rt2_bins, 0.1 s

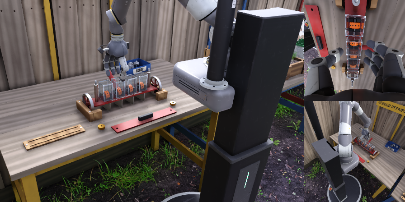R 538 215 179, 0 0 -100, 100 8 0, 65, tips 0 -45 176, 30 43 178, 0 43 178, -30 43 178. Base. Camera -634 756 719, 74 -48 -47, -52 -85 4

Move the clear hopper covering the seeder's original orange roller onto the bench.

0 128 128 120 128 128 128 145 128 128 128 128 128 128 128 128 128 128 128 128 128 128 128
